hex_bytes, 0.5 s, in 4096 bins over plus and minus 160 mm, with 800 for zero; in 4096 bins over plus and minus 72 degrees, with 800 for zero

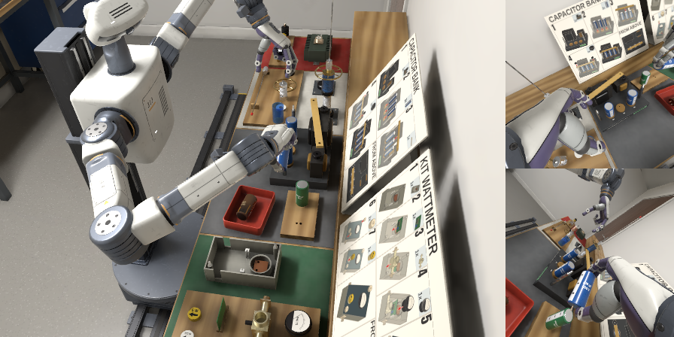R 24 791 866, 33 90 28, 17 -35 92, 70, tips 15 5 124, 24 91 126, 7 90 126, -10 42 56, -22 42 51. L 14 743 1186, -15 94 -30, -96 -7 28, 76, tips 15 -1 124, 24 -92 126, 7 -92 125, -10 -40 66, -21 -39 60. Base. Camera 986, -5 69 72, 100 7 0

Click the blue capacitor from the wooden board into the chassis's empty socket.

B2CC7D9325C290087F6C3800800800800800800800800800800800800800800800C4F8309528129815DF349800800800800800800800800800800800800800800800800800800
